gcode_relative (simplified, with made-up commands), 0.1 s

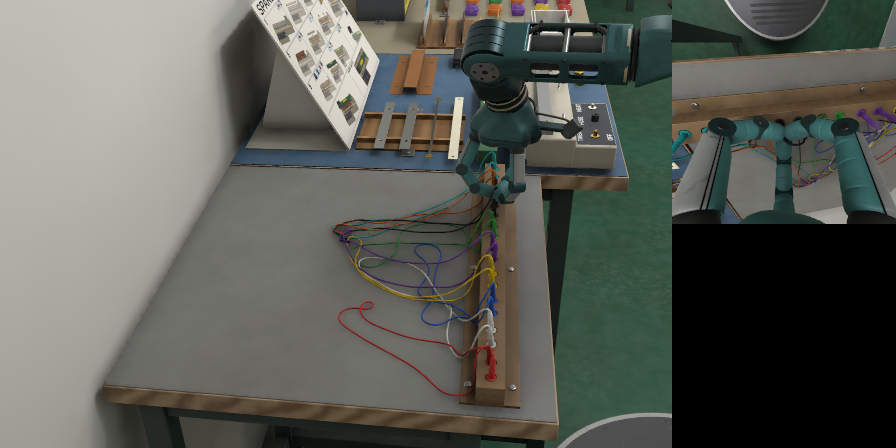R 360 -74 44, 8 13 -99, 54 82 15, 0, tips 0 -8 136, 8 5 135, -7 4 135. Base. Camera 389 979 677, 17 -82 -54, -99 -16 -6

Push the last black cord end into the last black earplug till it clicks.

G91 G1 X0.5 Y-0.3 Z-0.6 A0.0 B0.0 C0.0 S4.4
